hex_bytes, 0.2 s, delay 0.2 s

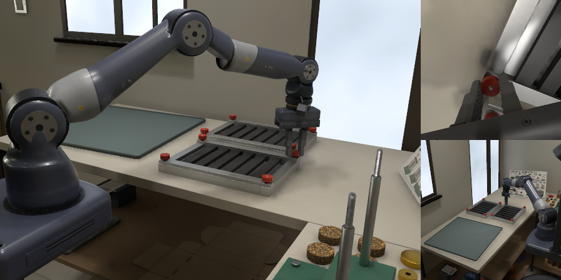R 237 398 1129, 0 100 -1, -98 0 -20, 24. Base. Camera 445, 0 31 95, 100 -1 0

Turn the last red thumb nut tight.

7FB7FE800806804D04D57800800800
